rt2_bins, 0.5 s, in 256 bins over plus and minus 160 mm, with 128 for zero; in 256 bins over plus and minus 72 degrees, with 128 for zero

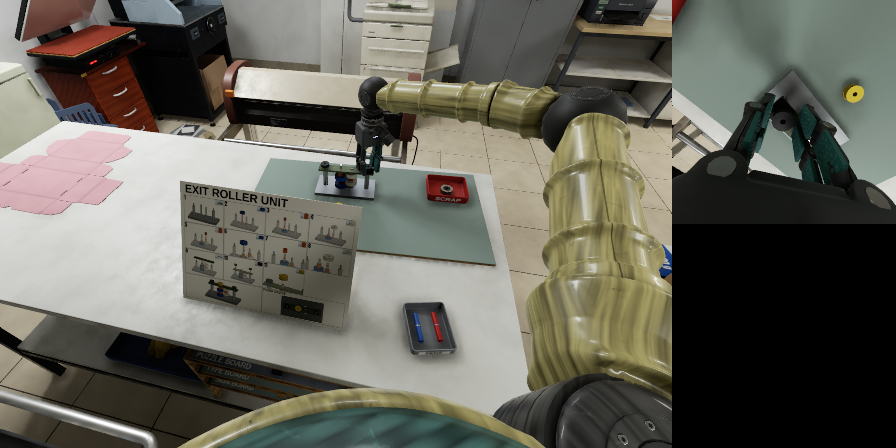R 858 -475 115, 0 0 -100, 2 100 0, 35. Base. Head -24 46. Camera 124 -34 721, 64 -28 -72, -41 -91 0

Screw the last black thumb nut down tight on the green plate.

0 128 128 128 127 128 129 255 128 128 128 128 128
